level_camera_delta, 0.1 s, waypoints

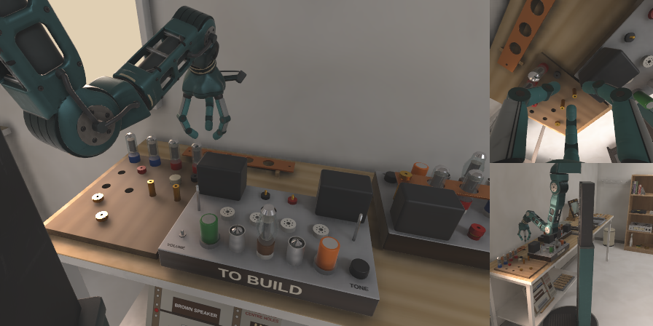R -85 305 646, 0 100 -1, -7 0 -100, 42, tips 0 -29 153, 25 15 152, -25 15 152. Base. Camera 497, 1 52 85, 100 -2 0

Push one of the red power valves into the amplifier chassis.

R471517558502503499501t500500500i500500500m500500500 B500500500
